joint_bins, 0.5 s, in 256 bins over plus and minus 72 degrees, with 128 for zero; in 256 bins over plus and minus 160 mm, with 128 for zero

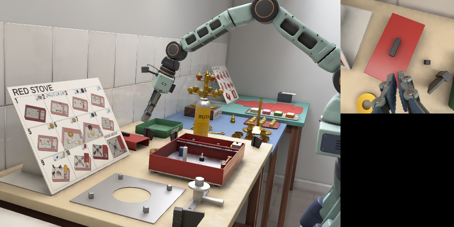R joints -1 50 2 74 10 37 -37, 727 62 937, 32 14 -94, 52 -85 5, 6. Torso joints 385. Base. Camera 110 1331 1236, 37 -91 -19, -92 -39 8

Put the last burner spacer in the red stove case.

122 130 115 119 130 137 157 67 128 128 128 128
